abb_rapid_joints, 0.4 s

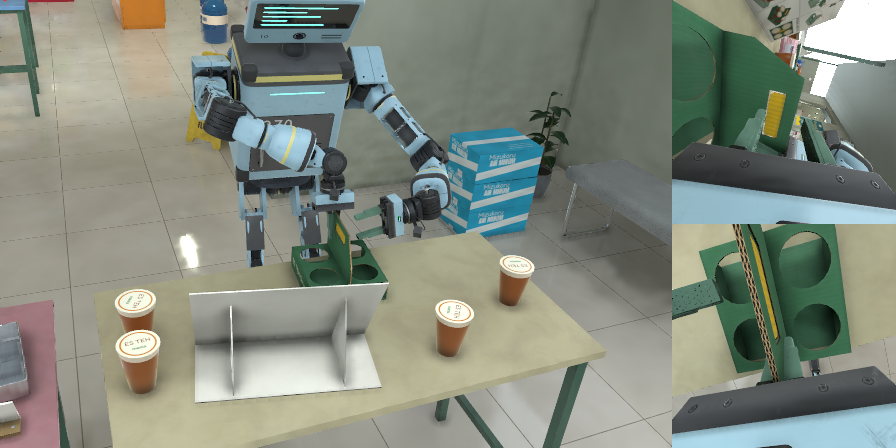R joints 116 5 -112 89 -99 67 87, 504 24 121, 26 0 -97, -1 -100 0, 4. L joints 68 31 -50 73 -51 57 9, 579 73 183, 9 -98 -18, -1 -18 98, 50. Torso joints 463. Base. Camera 2016 -487 1073, -82 28 -50, 29 96 6
T_ROB_R: MoveAbsJ [115.9,5.4,-112.0,89.1,-98.6,67.2,87.5], vmax, fine, tool0;
T_ROB_R: g_MoveTo 3.5;
T_ROB_L: MoveAbsJ [68.4,31.3,-50.4,73.5,-51.0,57.2,9.0], vmax, fine, tool0;
T_ROB_L: g_MoveTo 50.3;
Set_torso [463.3];
Set_base [0.0,0.0,0.0];

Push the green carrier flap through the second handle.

T_ROB_R: MoveAbsJ [115.8,5.4,-112.1,89.0,-98.7,67.2,87.5], vmax, fine, tool0;
T_ROB_R: g_MoveTo 2.4;
T_ROB_L: MoveAbsJ [69.3,27.4,-52.5,73.5,-53.4,53.3,10.9], vmax, fine, tool0;
